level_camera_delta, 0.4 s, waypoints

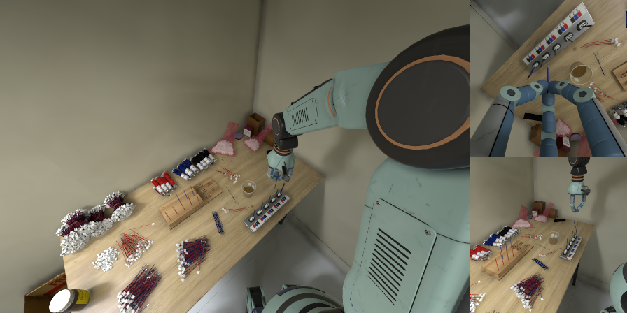R 164 553 376, 5 100 -3, -86 6 51, 0, tips 0 -9 147, 5 3 146, -6 3 146. Base. Camera 796, 0 76 66, 100 0 0

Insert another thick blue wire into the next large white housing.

R513584502498479500500t500506497i493496497m507496496 B500500500
